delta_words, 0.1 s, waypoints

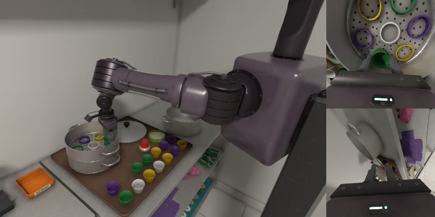R 407 525 931, -83 53 20, 29 70 -66, 28. L -234 571 771, 1 100 0, -63 1 78, 50. Base. Camera 676, 3 45 89, 100 -6 0

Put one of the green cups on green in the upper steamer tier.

R right 0 L up 1 tipaway 0 open 13 B500499500
